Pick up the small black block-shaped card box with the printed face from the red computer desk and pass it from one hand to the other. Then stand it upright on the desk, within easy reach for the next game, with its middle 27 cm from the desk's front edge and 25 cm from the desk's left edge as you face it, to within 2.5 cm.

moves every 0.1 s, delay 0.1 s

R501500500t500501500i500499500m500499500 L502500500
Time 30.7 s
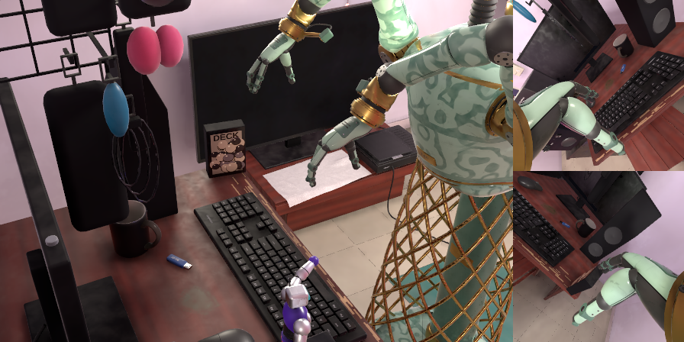C535 R507656560500600500410500456080t513490603i518589604m503590605e557584539 L534660477500600500589500545081t513510603i518411604m503411605e592587457

R498499499500495501500t500509501i500491501m500491500
R492498498501488502500t500511501i500491501m500488500
R488498498501483503500t500507501m500490500 L501500499
R488499497501482503500t500505500i500495500
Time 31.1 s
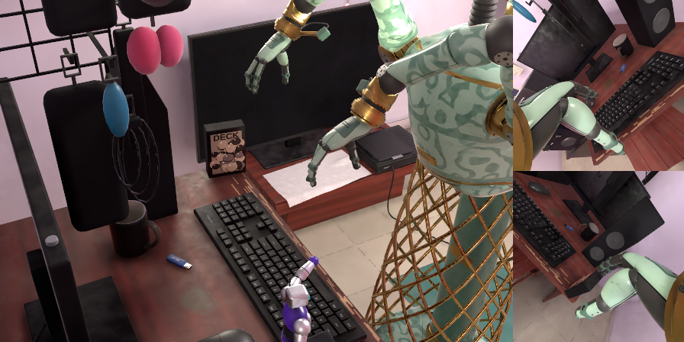C535 R504656560498600501416499445069t513499604i518580605m503580605e555584541 L534660477500600500590500545081t513510603i518411604m503411605e592587457

R488498497501482503500t500506500m500499500
R488497497501482503500t500516500i500490501m500496500
R488498497501482503500t500505500i500496500m500497500
R488498497501482504500t500496500i500502500m500500499
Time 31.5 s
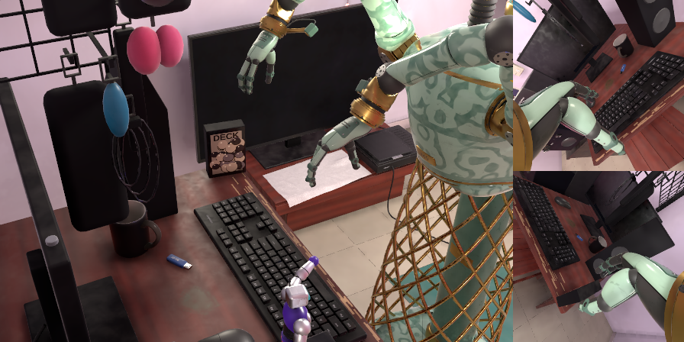C535 R498655559494600501435497424053t513509605i518573606m503576605e550585547 L534660477500600500589500545081t513510603i518411604m503411605e592587457

R488498498501482504500m500502500
R488498498502483503500
R488498498502483503500
R488498497501482503500
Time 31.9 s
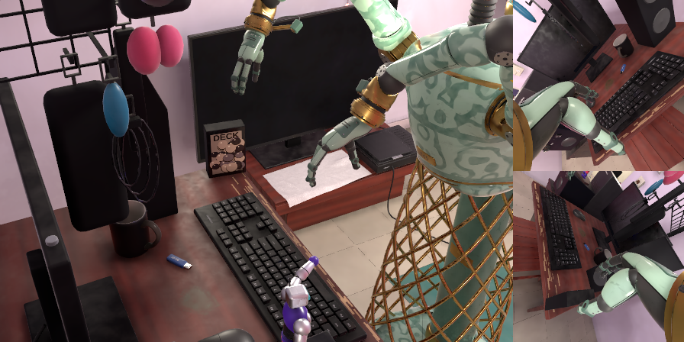C535 R492655558490599501458497409061t513503605i518577606m503577605e544588552 L534660477500600500589500545081t513510603i518411604m503411605e592587457

R488498497501482503500
R488498498501482504500
R488498498501482504500
R488498498501483503500
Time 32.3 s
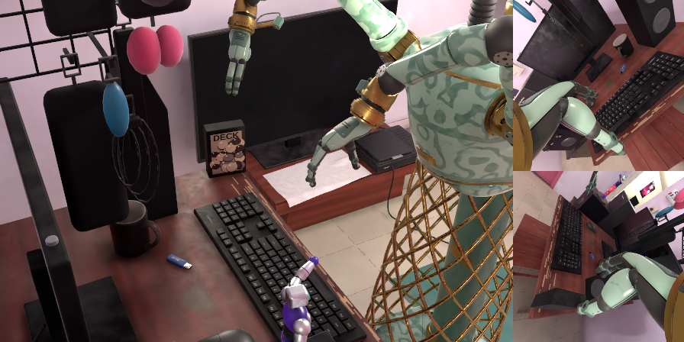C535 R486654557485599499486497401062t513502605i518577606m503577605e538593556 L534660477500600500589500545081t513510603i518411604m503411605e592587457

R488498498501483503500
R488498497501482503500
R488498497501482503500
R487498497501483504500
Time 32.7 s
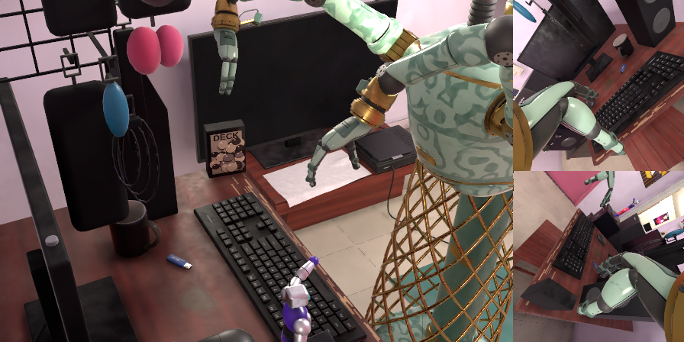C535 R479653556482598496513499401062t513502605i518577606m503577605e532601560 L534660477500600500589500545081t513510603i518411604m503411605e592587457

R492499499500487503500
hold
R503499499500499501500 L502500500
R504499498
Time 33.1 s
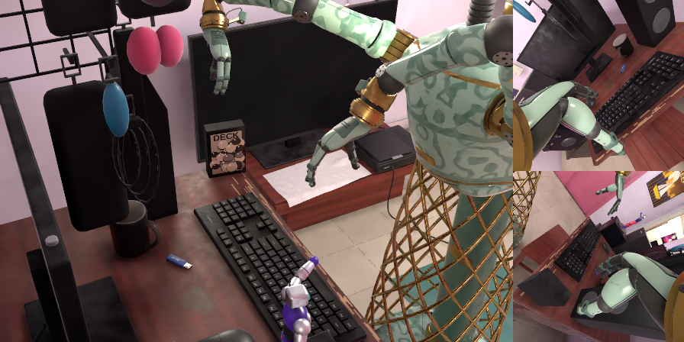C535 R475653556481598494528499404062t513502605i518577606m503577605e526611565 L534660477500600500589500545081t513510603i518411604m503411605e592587456

hold
R503503499 L501503499
R503509499e498513502 L501509500e497511500
R503517499e499521502 L501517500e498519500
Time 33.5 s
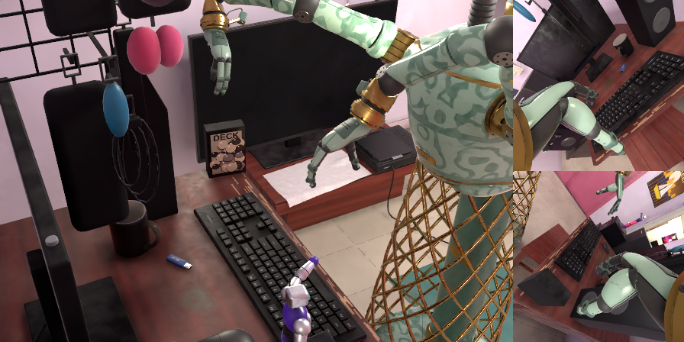C535 R475653556480598494528500404062t513502605i518577606m503577605e526611565 L534661477500600500590500545081t513510603i518411604m503410605e592587457

R503523500e499524500 L502523500e497523501
R504525499e498523499 L502525500e495523501
R504523499e499523499 L502523499e496522501
R504519499e498524500 L502520499e498521500
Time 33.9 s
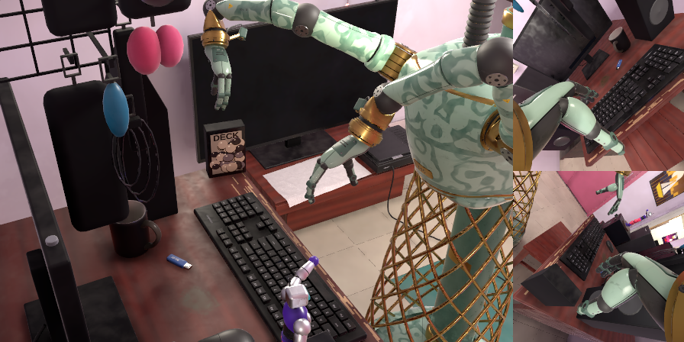C535 R475664556480598494528500404062t513502605i518577606m503577605e526619565 L534671477500600500589500545081t513510603i518411604m503411605e591595457

R504519499e498524501 L502519500e498522500
R504518499e499525502 L502518500e498522500
R503513499e499524503 L501513500e501520499
hold
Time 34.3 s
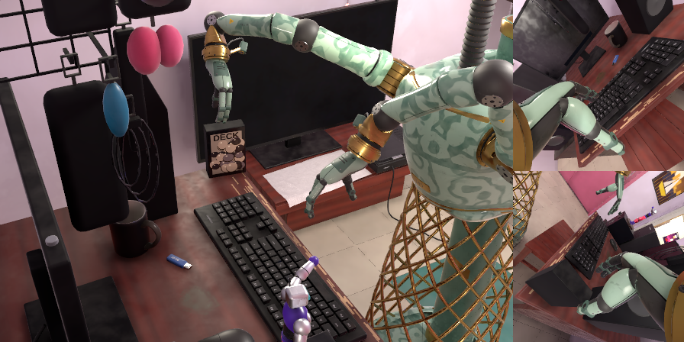C535 R475672556480598494528500404062t513502605i518577606m503577605e526628565 L534679477500600500590500545081t513510603i518411604m503411605e592604457

hold
L502500499
hold
hold
R506512498500501500500t500504500i500497500m500495500
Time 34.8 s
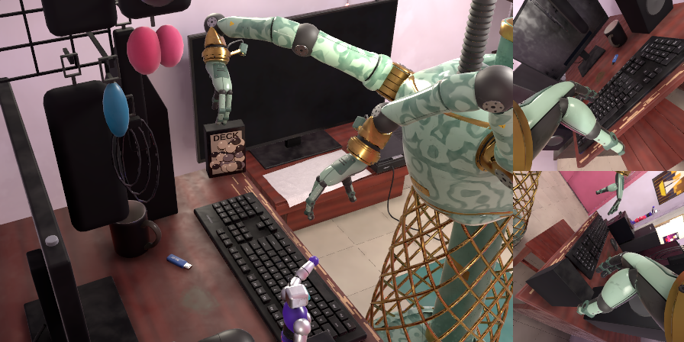C535 R475672556480598494528500404062t513502605i518577606m503577605e526631565 L534680477500600500589500545081t513510603i518411604m503411605e592607457

R508523497
R507526497i500497500m500495500
R505525498501501500500t500504500i500497500m500495500
R504522499i500497500m500495500
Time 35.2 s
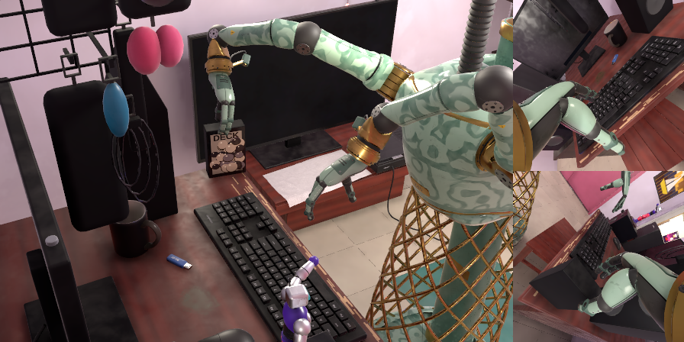C535 R477680555480598494527500404055t513506605i518574606m503572605e527629562 L534680477500600500589500545081t513510603i518411604m503411605e592607457

R503517500t500503500i500497500m500495500
R502509500t500503500i500496500m500495500
Rt500503500i500496500m500495500
Rt500504500i500496500m500495500
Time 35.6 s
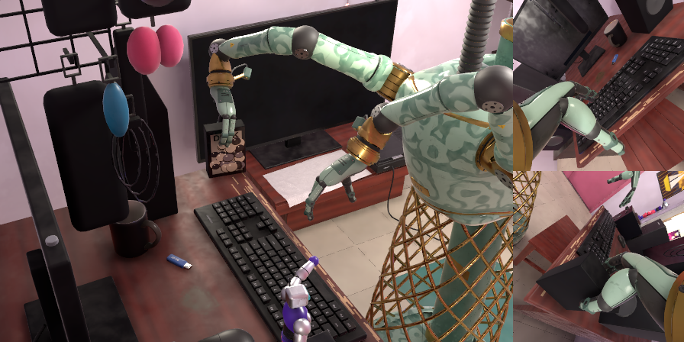C535 R477688555480598495526500404048t513509605i518571606m504567605e526631562 L534680477500600500589500545081t513510603i518411604m503411605e592607457

Rt500504500i500495500m500495500
Rt500504500i500495500m500495500
Rt500504500i500494500m500495500
Rt500504500i500494500m500495500
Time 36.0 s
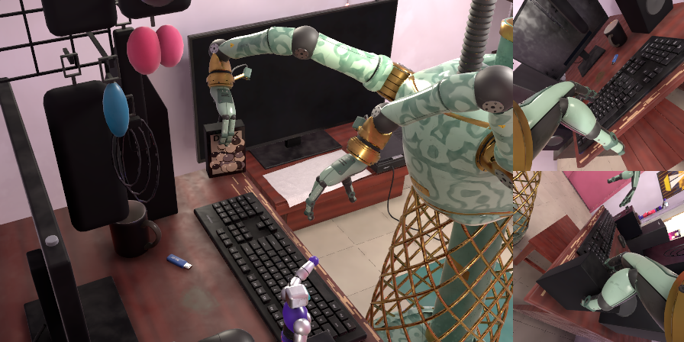C535 R477688555480598495526500404036t513513605i518564606m504560605e526631561 L534680477500600500589500545081t513510603i518411604m503411605e592607457

Rt500500499i500493500m500500499
Ri500493500
Rt500502499i500498499m500498499
Rt501512498i500494498m500495499
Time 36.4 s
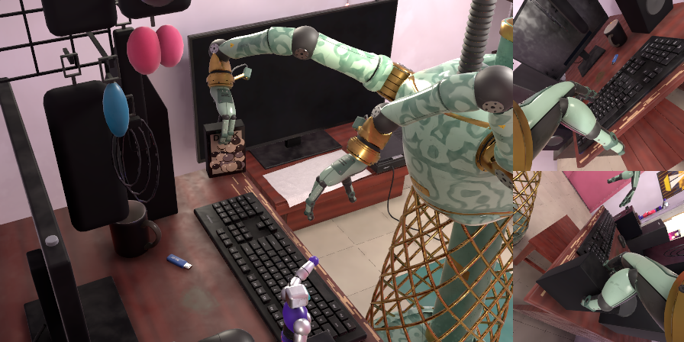C535 R477688555480598495526500404033t513513604i518558606m504559605e526631562 L534680477500600500589500545081t513510603i518411604m503411605e592607457

Rt501521496i500489496m500493498
Rt502526494i499485496m500492498
R503499499
R503493499t502523494i499485495m500491497 L500500499502498503500t500492501i500508501m500508500
R503484499 L496499499506494508500t500488501i500512501m500512500
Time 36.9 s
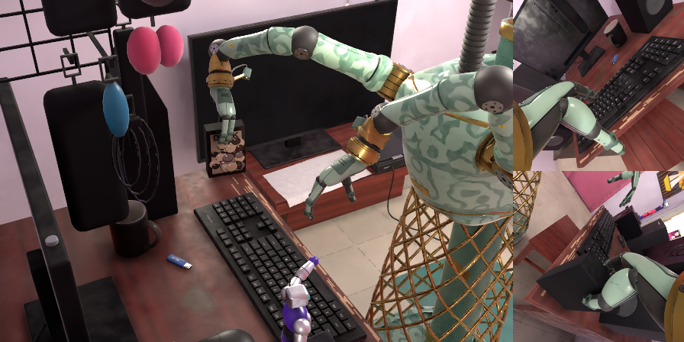C535 R477688555480598495526500403029t513516604i517557606m503558605e526631561 L534680477500600500589500545081t513510603i518411604m503411605e592607457

R503474496500501501500 L493499499509491512500t500493501i500506501m500511500
R504467490500503501500 L493499498510490513500t500495500i500504500m500505500
R505470479500505500500 L493498498510490513500t500496500m500501500
R507479467500506500500 L493498498509490513500t500484500i500510500m500503500
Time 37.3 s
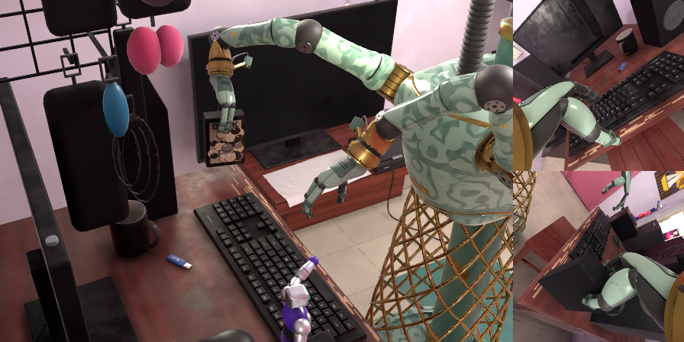C535 R477678553479598495524500403029t513516604i517557605m503557605e529626560 L530679477484598510583507555066t513500605i518421606m504422605e593606456

R507489460500507500500 L493500498509490513500t500497500i500501500m500502500
R507495458500507500500 L493500499510491513500t500503500m500501500
R507498457499506500500 L492499500510491513500m500499500
R508499457499506500500 L492499500509490513500
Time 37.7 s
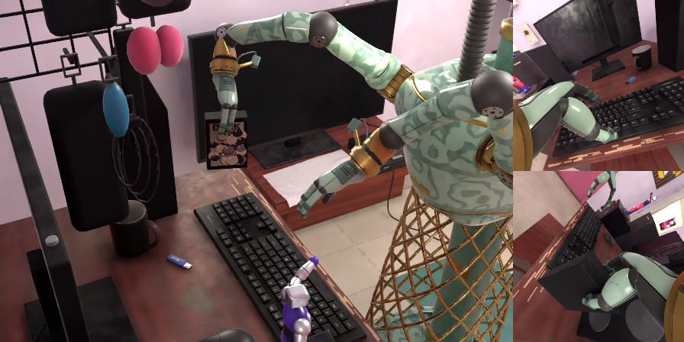C535 R479672537479598498514501401029t513516604i517557605m503557605e534619549 L526679477464591520572514568057t513494605i518425606m504424605e591608455

R508499457500506500500t500523494 L493500500509490513500
R508498457500506500500 L493499500510490513500
R508498457499506500500 L493499500510490513500
R507499457499506500500 L492500499509490513500
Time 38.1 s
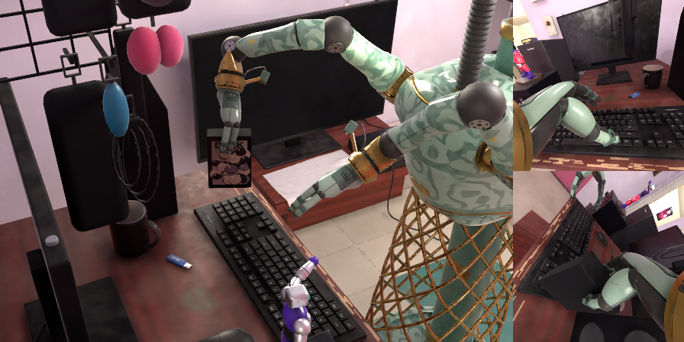C535 R482672518479598500504501400029t513516604i517557605m503557605e540617536 L521678477443578525558516580062t513498605i518424606m504423605e586612453

R507499458499506500500 L492500500509490513500
R507499459500506500500e506505486 L492500500510491513500
R507499461500506500500e504503491 L492500500510491513500
R507498465499505500500e501504493 L492500500509490513500
